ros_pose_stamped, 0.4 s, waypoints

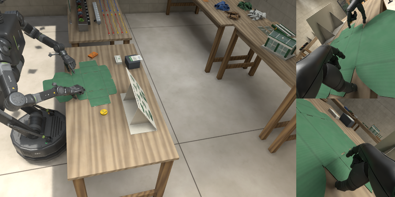R 438 -183 30, 30 21 -93, 76 55 36, 48, tips 15 6 125, 15 95 126, 6 43 75, -10 40 66, -21 39 60. L 363 111 31, 21 -29 -94, -55 76 -35, 53, tips 16 -1 125, 15 -95 126, 6 -44 75, -10 -40 66, -22 -39 60. Base. Camera 596 -1570 1324, 20 69 -70, 98 -19 9
right_pose: {position: {x: 0.4375, y: -0.1834, z: 0.0299}, orientation: {x: 0.448, y: 0.875, z: 0.163, w: 0.085}}
right_gripper: {position: 0.0484}
right_thumb: {thumb_x: 0.0148, thumb_y: 0.0056, thumb_z: 0.1246}
right_index: {index_x: 0.0151, index_y: 0.0948, index_z: 0.1257}
right_middle: {middle_x: 0.0060, middle_y: 0.0433, middle_z: 0.0747}
right_ring: {ring_x: -0.0097, ring_y: 0.0401, ring_z: 0.0664}
right_little: {little_x: -0.0208, little_y: 0.0394, little_z: 0.0598}
left_pose: {position: {x: 0.3632, y: 0.1111, z: 0.0311}, orientation: {x: -0.303, y: 0.936, z: -0.170, w: 0.055}}
left_gripper: {position: 0.0529}
left_thumb: {thumb_x: 0.0157, thumb_y: -0.0015, thumb_z: 0.1251}
left_index: {index_x: 0.0151, index_y: -0.0949, index_z: 0.1257}
left_middle: {middle_x: 0.0062, middle_y: -0.0438, middle_z: 0.0746}
left_ring: {ring_x: -0.0098, ring_y: -0.0404, ring_z: 0.0656}
left_little: {little_x: -0.0217, little_y: -0.0386, little_z: 0.0597}
base: {forward: 0.0000, left: 0.0000, turn_left: 0.000}

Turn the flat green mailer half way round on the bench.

right_pose: {position: {x: 0.4378, y: -0.1559, z: 0.0280}, orientation: {x: 0.449, y: 0.874, z: 0.165, w: 0.083}}
right_gripper: {position: 0.0661}
right_thumb: {thumb_x: 0.0160, thumb_y: -0.0124, thumb_z: 0.1223}
right_index: {index_x: 0.0152, index_y: 0.0950, index_z: 0.1256}
right_middle: {middle_x: 0.0065, middle_y: 0.0434, middle_z: 0.0746}
right_ring: {ring_x: -0.0098, ring_y: 0.0402, ring_z: 0.0660}
right_little: {little_x: -0.0205, little_y: 0.0394, little_z: 0.0598}
left_pose: {position: {x: 0.3735, y: 0.0858, z: 0.0285}, orientation: {x: -0.303, y: 0.935, z: -0.174, w: 0.056}}
left_gripper: {position: 0.0599}
left_thumb: {thumb_x: 0.0145, thumb_y: 0.0050, thumb_z: 0.1240}
left_index: {index_x: 0.0151, index_y: -0.0956, index_z: 0.1256}
left_middle: {middle_x: 0.0070, middle_y: -0.0436, middle_z: 0.0744}
left_ring: {ring_x: -0.0099, ring_y: -0.0410, ring_z: 0.0661}
left_little: {little_x: -0.0215, little_y: -0.0386, little_z: 0.0597}
base: {forward: 0.0000, left: -0.0001, turn_left: 0.000}
